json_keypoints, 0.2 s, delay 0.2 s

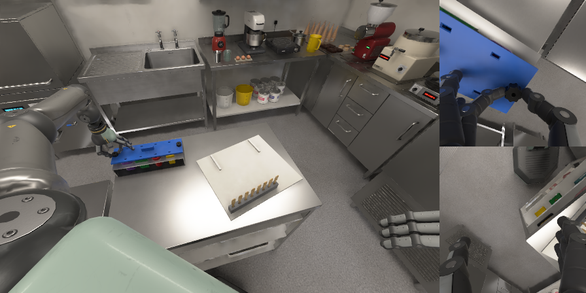R 377 -304 367, 0 0 -100, 0 100 0, 126, tips 0 -75 145, 23 74 147, 0 74 147, -23 74 147. L 406 735 108, -1 0 -100, -90 43 1, 21, tips 0 21 144, 23 -80 144, 0 -18 146, -23 -82 144. Base. Head 25 47. Camera 126 35 755, 61 29 -74, 43 -90 0
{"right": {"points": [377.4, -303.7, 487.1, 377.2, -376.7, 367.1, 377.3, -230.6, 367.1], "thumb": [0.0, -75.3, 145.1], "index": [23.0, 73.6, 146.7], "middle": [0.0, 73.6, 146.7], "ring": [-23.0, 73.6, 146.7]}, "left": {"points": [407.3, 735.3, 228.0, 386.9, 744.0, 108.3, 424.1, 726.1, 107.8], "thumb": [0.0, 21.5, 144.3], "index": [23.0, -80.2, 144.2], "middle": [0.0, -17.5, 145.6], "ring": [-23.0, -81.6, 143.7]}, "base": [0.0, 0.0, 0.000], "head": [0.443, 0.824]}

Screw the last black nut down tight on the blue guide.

{"right": {"points": [377.7, -303.1, 487.1, 377.6, -376.3, 367.2, 377.7, -230.2, 367.0]}, "left": {"points": [407.2, 735.4, 228.6, 399.1, 746.3, 108.6, 413.2, 724.0, 108.5], "thumb": [0.0, 1.6, 136.3], "index": [23.0, -77.8, 144.8], "middle": [0.0, 11.1, 131.7], "ring": [-23.0, -77.8, 145.2]}, "base": [0.1, 0.0, 0.000], "head": [0.441, 0.824]}
